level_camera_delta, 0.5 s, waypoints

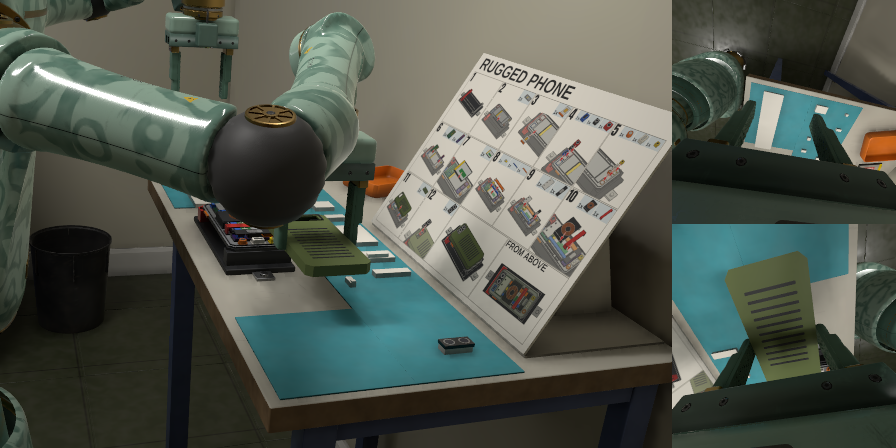R 9 329 897, 1 100 0, -94 0 -35, 75. L -201 261 1355, 0 100 0, 93 0 36, 69. Base. Camera 403, 3 33 94, 100 -10 0

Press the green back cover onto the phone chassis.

R429501604501500501490 L500501501500500500500 B500500500
